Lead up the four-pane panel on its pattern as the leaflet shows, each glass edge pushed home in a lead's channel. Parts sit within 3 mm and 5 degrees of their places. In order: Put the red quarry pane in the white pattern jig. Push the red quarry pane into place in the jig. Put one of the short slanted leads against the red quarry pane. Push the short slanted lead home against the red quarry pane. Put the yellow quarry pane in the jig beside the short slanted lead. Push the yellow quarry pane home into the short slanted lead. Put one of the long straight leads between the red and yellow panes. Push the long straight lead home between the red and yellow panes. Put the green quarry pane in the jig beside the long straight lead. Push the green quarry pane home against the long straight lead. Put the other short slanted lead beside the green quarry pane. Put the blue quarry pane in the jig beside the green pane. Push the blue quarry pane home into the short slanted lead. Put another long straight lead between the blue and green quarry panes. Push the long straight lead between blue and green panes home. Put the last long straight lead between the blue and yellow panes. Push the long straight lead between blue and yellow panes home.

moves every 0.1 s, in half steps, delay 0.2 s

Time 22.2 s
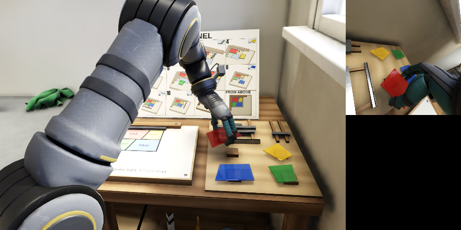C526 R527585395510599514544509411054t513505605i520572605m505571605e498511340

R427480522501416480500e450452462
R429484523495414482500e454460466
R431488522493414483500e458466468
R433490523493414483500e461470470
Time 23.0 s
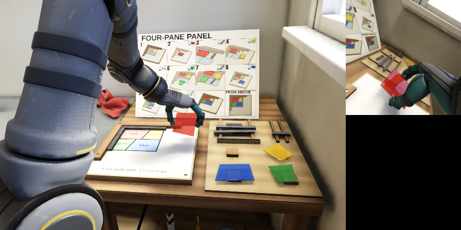C526 R504579402510596527599494486054t513505605i520572605m505571605e483494326

R432502524494414481500
R433504523494414481500
R433506523491414482500
R433508523487414485500
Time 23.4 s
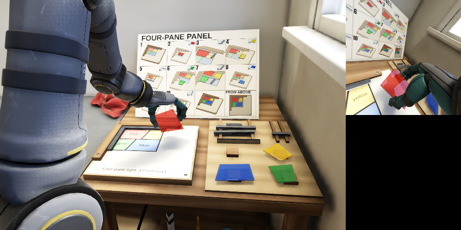C526 R493579406507596528592483534054t513505605i520572605m505571605e477491321

R435510524482416487500
R436514526478418489500
R438518525475422492500
R443520525471426495500e532512520
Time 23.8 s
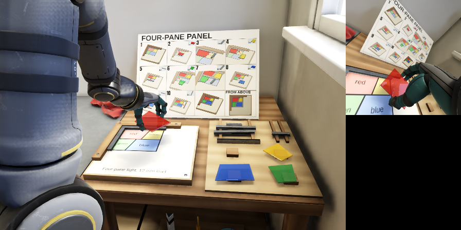C526 R481581409504597523564480575054t513505605i520572605m505571605e475490319

R451524523471436499500
R459528520473446500500
R468532515479462501500
R477534511487476500500
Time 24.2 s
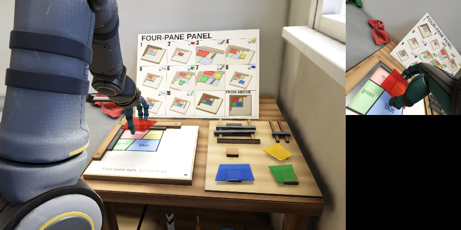C526 R472585412500600508528492596054t513505605i520572605m505571605e479491322

R488524505
R496514503498494499500
hold
hold
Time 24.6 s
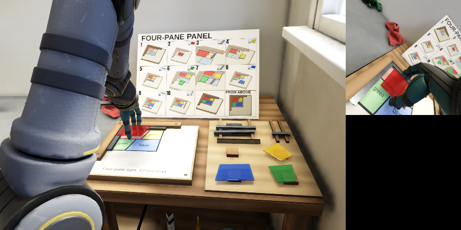C526 R468590414500600500515500599054t513505605i520572605m505571605e485495327

hold
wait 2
R500508504
R499516506497500501500
R499522506
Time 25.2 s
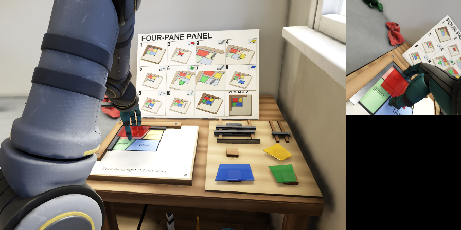C526 R468590414500600500514500599054t513505605i520572605m505571605e485496328

R500522504
R501514503500500500500t501506500
hold
hold
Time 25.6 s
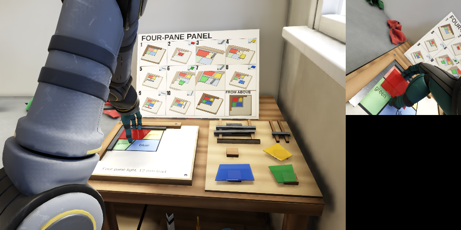C526 R468594415500600499514501599054t513505605i520572605m505571605e486497330

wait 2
Rt500503500i500499500m500498500
Rt499500500i500499500m500499500
Rt500499500i500501500m500501500
Rt500498500i500502500m500502500
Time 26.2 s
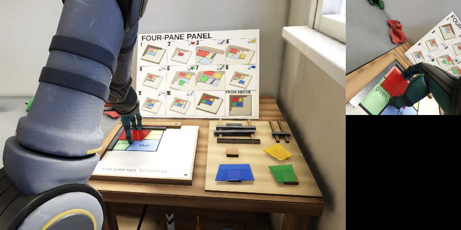C526 R468594415500600499514501599054t514505605i520572605m505572605e486498331

Rt500498500i500503500m500503500
Rt500497500i500503500m500503500
Rt500497500i500505500m500505500
hold
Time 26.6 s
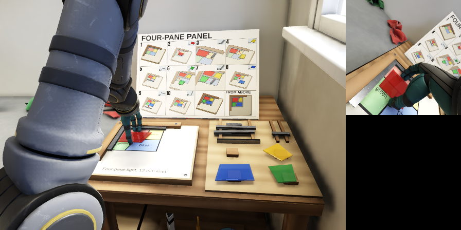C526 R468594415500600499514501599058t513503605i520574605m505573605e486497331

Rm500503500
hold
Rt499499500
hold
hold
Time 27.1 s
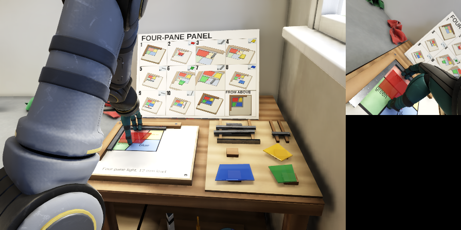C526 R468594415500600499514501599066t513500605i520578605m505578605e486497331

hold
R503492499500502500500
R503482499500506500500
R504478496500514500500
R506480492500528500500
R507486490500538500500
R508492488500544500500
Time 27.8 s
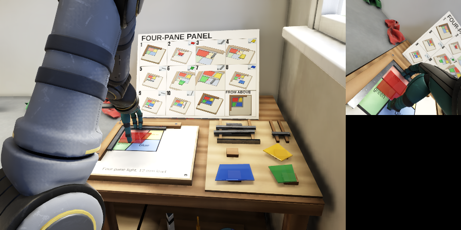C526 R468592414500600500518501598066t512500605i520578605m505578605e485497330

R508496488500542500500
R509498491501536498500
R505498494500526500500
R504498497
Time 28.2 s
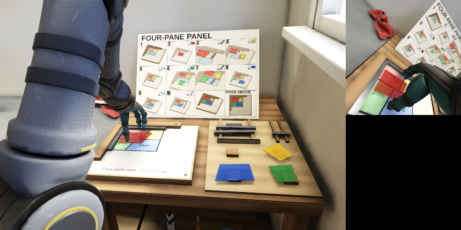C526 R469590412499600500541500591066t512500605i520578605m505578605e481495329

hold
hold
hold
hold
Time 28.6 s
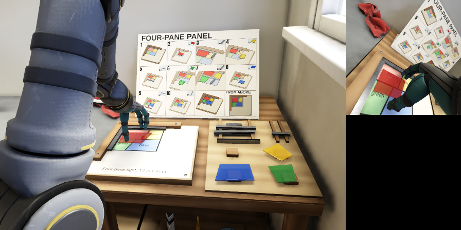C526 R470590412500600500548500587066t512500605i520578605m505578605e480495329

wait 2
R504500496500516500500t500505500i500495500m500495500
R506498492498534499500t500511500i500489500m500489500
R509498487498554499500t500512500i500489500m500489500e494508517
R511500483500566500500t500504500i500499500m500498500e495512524
R512502484501570498500t501514499i499494500m500494499
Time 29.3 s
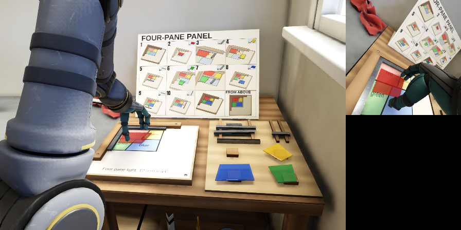C526 R470590411500600499557501582053t513506605i520571606m505571605e479495330

R512504484501568498500t500502500i500498500m500498500
R512506486499560497500t500507499i500495499m500495499
R509510487500550500500t500497500i501500500m500500501
R507518490500538500500
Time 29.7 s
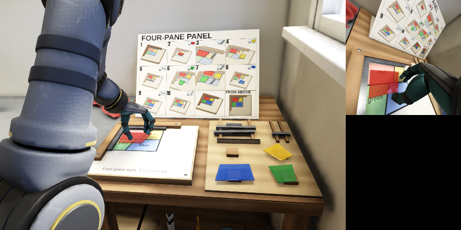C526 R472590408500600500584500554038t513515604i520566606m505566605e478497334

R504522496500524500500i500501500m500501500
R505518507
R506510519
R508504529
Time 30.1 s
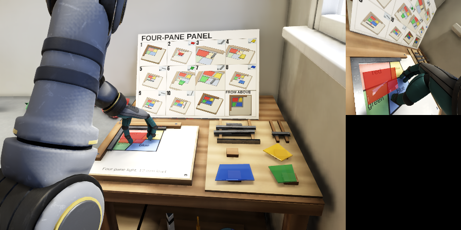C526 R473593407500600500594500535040t513513604i520566605m505566605e478500338

R508500533
R508500533
R506500528
R496500518
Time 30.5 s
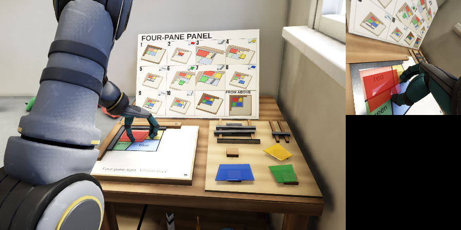C526 R474594411500600500594500534041t513513604i520566605m505566605e478502341

R485500508
R477500502
R477500502
R484500505
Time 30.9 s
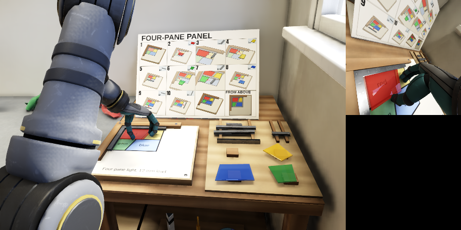C526 R473594414500600500594500535041t513513604i520566605m505566605e478504343

R494500508
hold
hold
R501500503
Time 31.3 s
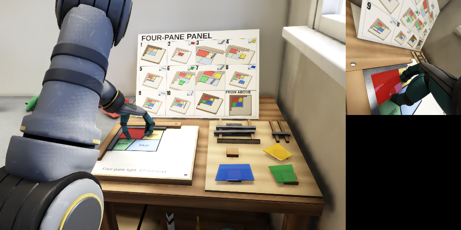C526 R471594415500600500594500535041t513512604i520566605m505566605e477505344

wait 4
R504496497t500498500i500502500m500503500
R507488495t500497500e509494491
R517472493504500497500i500503500m500502500
R533454492510500494500t500499500i500501500
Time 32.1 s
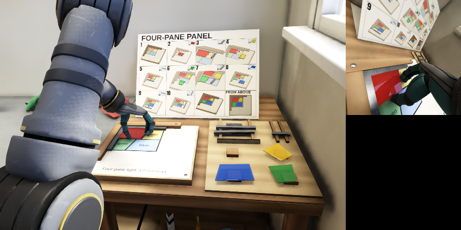C526 R471594415500600500594500535042t513512604i520567605m505567605e477505345

R561444490521500484500
R591442487531500477500
R617450484532500471500
R631460482528500471500
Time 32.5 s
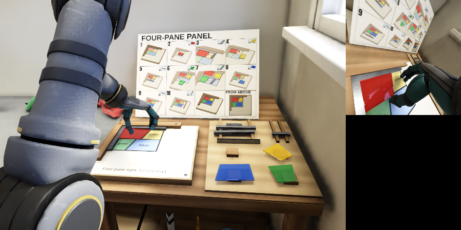C526 R475588414503600505594495535046t513510604i520569605m505569605e478501340

R638470483516498477500
R640476487504494482500
R643482486495486484500e527492469
R643486486488476483500
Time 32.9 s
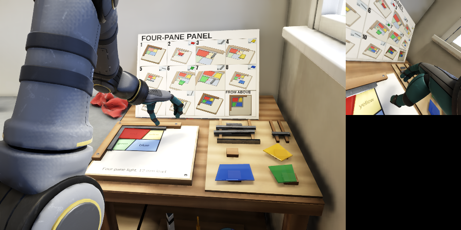C526 R496581413518596521591476533046t513510604i520569605m505569605e477495331

R645490487485462481500
R644492489482452482500
R642496488478444480500
R639500486474438480500
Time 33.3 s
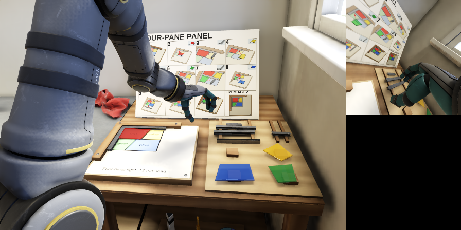C526 R520578411525595519584469544046t513510604i520569605m505569605e482494326

R632504485469436478500
R625508486467436477500
R613512489465440476500
R603514491463442475500
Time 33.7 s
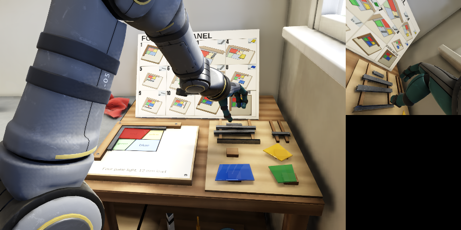C526 R543578409530594515561469573046t513510604i520569605m505569605e489495324

R588516494466450479500
R576518495469456480500
R559522498476468486500
R544524497483478489500
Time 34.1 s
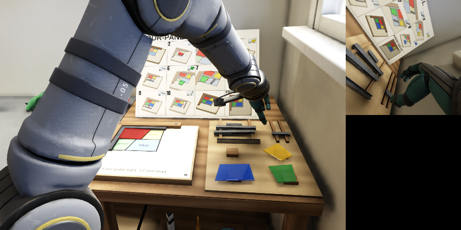C526 R561580407539592507529480594046t513510604i520569605m505569605e496500326

R525518499489488495500
R512510499
R504502500
hold
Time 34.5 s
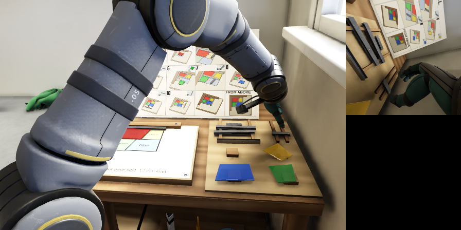C526 R569584407544590503513490599046t513510604i520569605m505569605e500505330

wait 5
R499498502
hold
hold
hold
hold
Rt500498501i499503501m500496499
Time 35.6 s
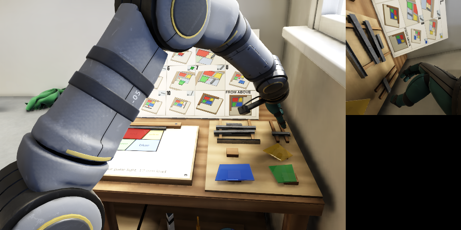C526 R570584407544590503512491599046t513510604i520569605m505569605e500505331

Rt500492501i497510501m499485491
Rt500485500i495515500m499473477
Rt500483499i495514499m500473466
Rt500487498i495511498m501483468
Ri498506498m500494480
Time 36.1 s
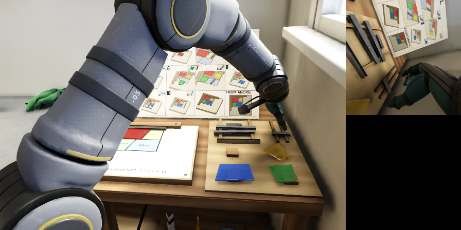C526 R570584407544590503512491599052t512500605i516581606m504547590e500505331

Ri499502499m501499492
Rm500500497
Rt500503501i499497501
R503504504499500502500t500509501i499493500
R504508504496500503500t500511501i499488500m500500499
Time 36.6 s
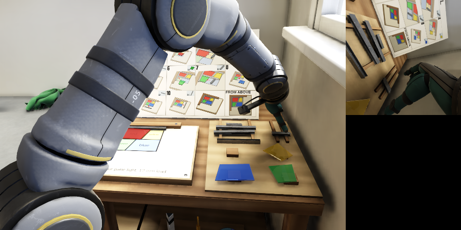C526 R570584407544590503512491599059t512490603i513586605m505537564e500505331

R507512508496502504500t500512500i500490500
R507514508494502504500t500511500i500490500
R508516511492502503500t500511500i500488500
R508518511490502502500t500512500i500489500
